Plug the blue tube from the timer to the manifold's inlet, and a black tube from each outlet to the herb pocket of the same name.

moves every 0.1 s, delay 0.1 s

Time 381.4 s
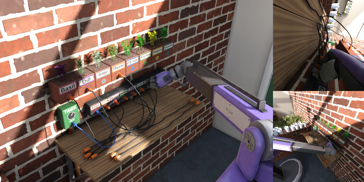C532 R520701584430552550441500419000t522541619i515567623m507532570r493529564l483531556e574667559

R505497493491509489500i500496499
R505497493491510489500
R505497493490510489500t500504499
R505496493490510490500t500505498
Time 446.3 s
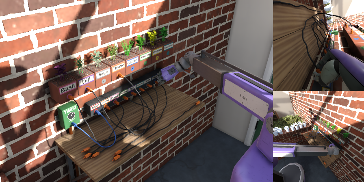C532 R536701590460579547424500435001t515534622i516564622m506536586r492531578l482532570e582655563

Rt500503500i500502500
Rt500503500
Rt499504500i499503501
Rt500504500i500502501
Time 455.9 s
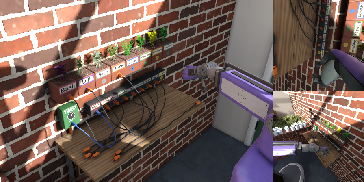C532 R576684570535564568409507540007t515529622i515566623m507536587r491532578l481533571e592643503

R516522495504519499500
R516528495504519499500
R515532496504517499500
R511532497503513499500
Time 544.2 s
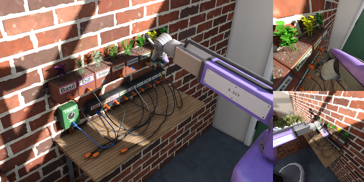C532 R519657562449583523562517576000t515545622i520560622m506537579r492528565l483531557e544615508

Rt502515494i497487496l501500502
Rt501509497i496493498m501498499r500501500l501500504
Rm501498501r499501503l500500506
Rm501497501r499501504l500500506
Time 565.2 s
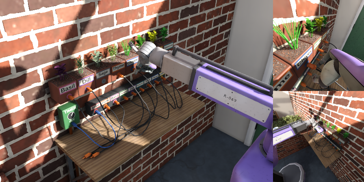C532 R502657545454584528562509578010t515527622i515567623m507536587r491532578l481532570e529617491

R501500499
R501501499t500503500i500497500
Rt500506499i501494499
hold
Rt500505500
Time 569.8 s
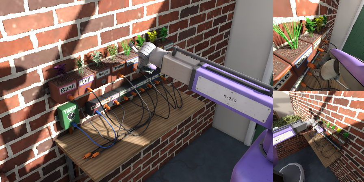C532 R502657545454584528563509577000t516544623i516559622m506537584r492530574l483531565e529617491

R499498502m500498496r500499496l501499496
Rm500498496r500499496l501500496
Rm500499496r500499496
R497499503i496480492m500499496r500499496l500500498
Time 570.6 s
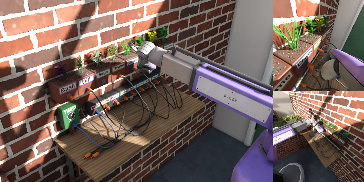C532 R502657545454584528563509577000t514545622i518558622m506536580r492528565l483531557e528617492

Rt505525488m501499496r500501498
Rm501499496
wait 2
R496501506
R495501508
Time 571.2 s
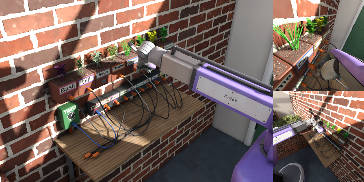C532 R502656545454584528563509577000t512545622i516558621m506537578r492529564l483531556e528617492

R494501508
R493501508
R492502508
R492502508
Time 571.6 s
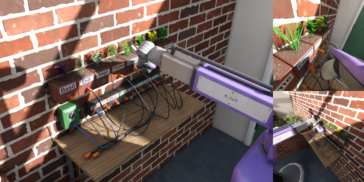C532 R501656546454584528563509577000t510544622i516557621m506537578r492529564l483531556e528617493

hold
Rt509523490i503483494
Rt508517494i502489497m501498499l501500502
Rt508512496i501494498m501498500r499501502l501500504
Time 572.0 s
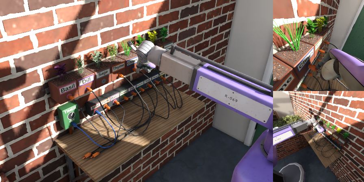C532 R501656547454584528563509577000t508544622i517556621m506538577r492529564l483531556e527617493

Rm501497501r499501504l500500506
Rt508513496m501497502r499501504l500501506
Rr500500503l500501505
R493501506t508516495i501492498
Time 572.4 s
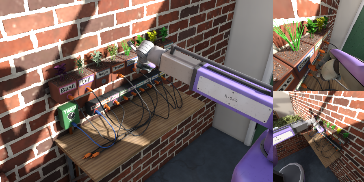C532 R501656547454584528563509577000t508542623i517557621m506537578r492530568l483531560e527617493

R492501507
R491501508t508519493i502490497m501498500r500500498l501500501
R490502509t508520493i502489497l501500500
Rt508521492i502487496m501498499r500500497l501500499
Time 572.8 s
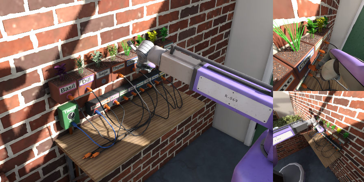C532 R501656547454584528563509577000t509541623i517557621m506537579r492530571l483531563e527617494

Rt508522491i502486495r500500497
Rt509524490i503485495m501498499r500500496l501500499
Ri503484494l501500499
Rt509526489i503483494m501498498r500500496l501500499
Rt509527488i503481493l501500499
hold
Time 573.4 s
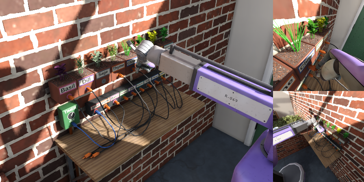C532 R501656548454584528563509577000t508542623i517557621m506537578r492530567l483531560e526617494

R493502505t510528487i504479492m501498498r499500496l500500499
R496501503
R500500499
R504499496t510528487m501498497l501500499
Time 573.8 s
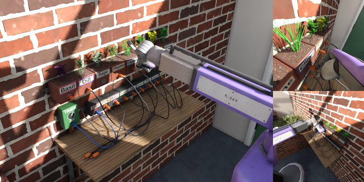C532 R501656548454584528563509577000t508543623i517556621m506537578r492529565l483531558e527617494

R505499496i504480492m501499498r500500498
Rt508518491i503486495m501498500r500500502l501500502
Rt506499498i500499500m501498505r500500506l500500508
Rt506487499i499508501m501499505r499501512l500501509
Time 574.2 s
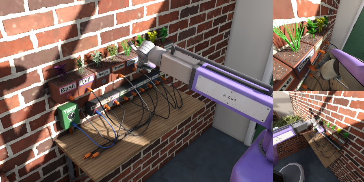C532 R501656547454584528563509577000t510544622i518556621m506538578r492529565l483531558e528616493

Rt505486500i498510502m500499508l500501511
Rt503487499i498510501r499502506
R501498499t501493500i499505501r500501503
R503493498t499499500i499501500l500501502
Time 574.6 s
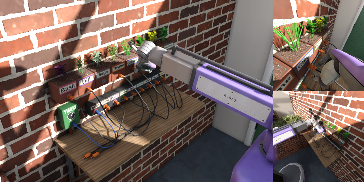C532 R502656546454584528563509577005t515531622i516565623m506536585r491531577l482531568e529616492

R506484496i500499500
R509474490500499498500l500501501
R509466482501497496500t500501500
R502465468501493491500
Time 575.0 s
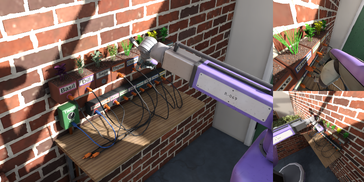C532 R504649544455585528562508578007t515529622i515566623m506536587r491531578l482532570e530612491

R494470456502489486500
R483483447502485481500
R475495443502483478500
R469506443502482477500
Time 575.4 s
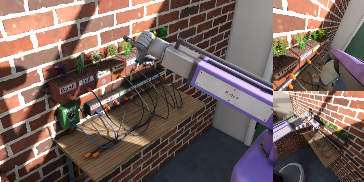C532 R501640527468592524550495587007t515530622i515566623m506536587r491531578l482532570e528603478

R466512443503482476500
R465518445503482477500
R464521446502483477500
R463524448502483477500
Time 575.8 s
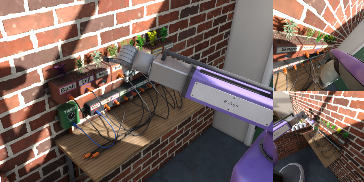C532 R488646505493597523524479595007t515530622i515566623m506536587r491531578l482532570e514607459

R462526449502483477500
R462528449502482478500
R463528451501483478500
R462530452501483478500
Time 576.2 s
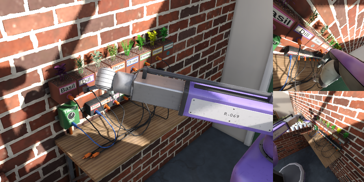C532 R474656485517595528494473596007t515530622i515566623m506536587r491531578l482532570e497616441

R461532454501483478500
R460535455502483478500
R460537457502483477500
R460540461501483477500
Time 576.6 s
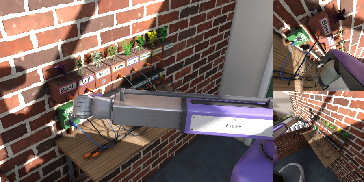C532 R459669468538585536465477591007t515530622i515566623m506536587r491531578l482532570e480629425

R460544466501483477500
R460548472501484478500
R462552477501485479500
R469554484500487482500
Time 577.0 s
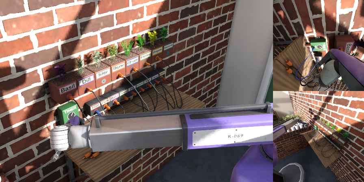C532 R446683457552572547443488581007t515530622i515566623m506536587r491531578l482532570e463646412

R477553491500489484500
R488545499500492489500
R497534504500495494500
R504524506
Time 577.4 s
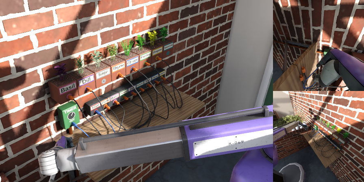C532 R435705453559558556430503571007t515530622i515566623m506536587r491531578l482532570e452665407

R506516506500499500500
R505508504
R502502502
hold
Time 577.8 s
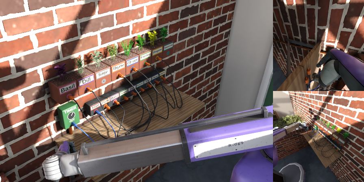C532 R437711455559557557429503570007t515530622i515566623m506536587r491531578l482532570e453672409

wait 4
R504505508499501500500
R507511516
R512516520
R515516517
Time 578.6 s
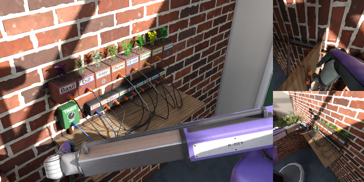C532 R438713458560558556430504571007t515530622i515566623m506536587r491531578l482532570e453674411

R515513514
R512508511
R508504507
R505503503
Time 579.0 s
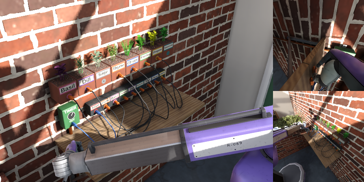C532 R443718463560558556430504571007t515530622i515566623m506536587r491531578l482532570e458678416

hold
R501501500t500502500i500498500
Rt500505500i500495499
hold
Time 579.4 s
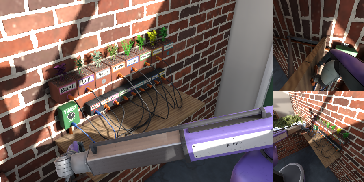C532 R444720464560558556430504571006t515530622i515565623m506536587r491531578l482532570e459679417

Rt500505500
Rt500500499i499505501
Rt501505498i500499500m500500499r500500499l501500500
Rt501509496i501493498m500498496r500499496l501499496
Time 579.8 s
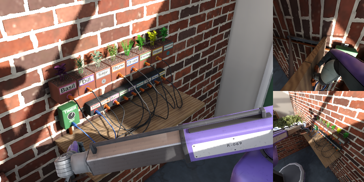C532 R443720464560558556430504571001t515534622i516563622m506536587r491531578l482532570e459679417

Rt501512496i501489498l502499496
R501498501499501500500m500498496r500499496
R501497502495501505500i501491498m501498496r500499496l502500496
R501495504490501510500t501512496i502488497m501498496r500499496l501499496
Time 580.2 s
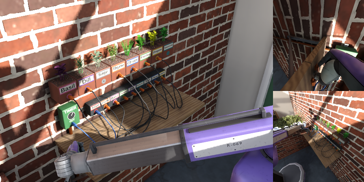C532 R443720464560558556430504571000t515537621i516563622m506534583r492530575l483531566e459679417

R501494506483501517500t501513496i502488497m501499496r500499496
R501493507479501521500i502487497m500499496r500499496l500499496
R501493508476501524500m500499496r500499496
R501495508476501525500m500499496r500499496l501500497
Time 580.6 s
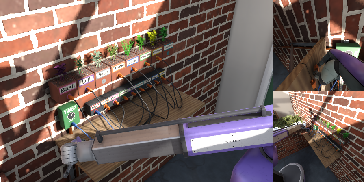C532 R443719465548577542430504571000t515537621i516563622m507533578r492529571l483530562e465670425

R501496508475502526500t502513495i502488497m500499496r500499496
R502497508475502525500
R504499507475502525500t503511497i501495499m500500497r500500497l500501499
R505500506475501525500t502509497i500497499m500501500r500501499l500501501
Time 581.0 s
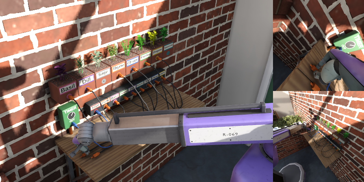C532 R442718467519597512430504571000t514538621i516558621m507532574r492528567l484530558e479662439

R506502505475501525500m500501502l500501503
R506503505475501525500m500501504r500501501l500500504
R505504505476502524500
R505505505478502523500t501508498i501494498r499501501l500500503
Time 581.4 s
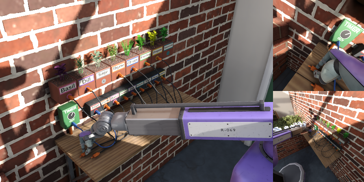C532 R442718467486597480430505571000t515539621i516559622m507533575r492529568l483531559e494663453

R504506504480501520500
R504505503482501518500
R503505503486501514500
R503504502490501511500
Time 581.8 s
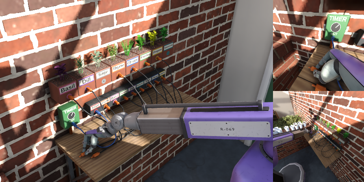C532 R442718468463583459430504571000t516540621i516559622m507533576r492530569l483531561e506671463

R502501501494500506500
R501498500t499509497i501493499
R499495501r500500498l501500500
R497492502m500500499r500500497
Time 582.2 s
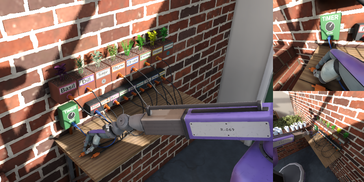C532 R443718469452572450430504572000t517541621i516558621m507533576r492530570l483531562e509675465

R497494502t499506498i501495499r500500498
Rt500509498i501494498r500500498
R501499500t500510497i501492498m500500499r500500497l501500500
Rt500511496i501491497m500499498l501500499
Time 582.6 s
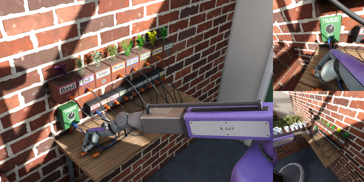C532 R441716469452572450430504572000t516543621i517555621m507533576r492530569l483531561e508673466

Rt500512495i501490497m500499497r500500496
Rt500514495i502488496m500499497r500500496l501500498
Rm500499496r500500496
R501496499t501513495i502489496m500499498l500500499
R502490493502501499500t500505497i501496499m500500502r499500502l500500502
R503482484504502498500t499493499i499506501m500501506r499501507l500500505
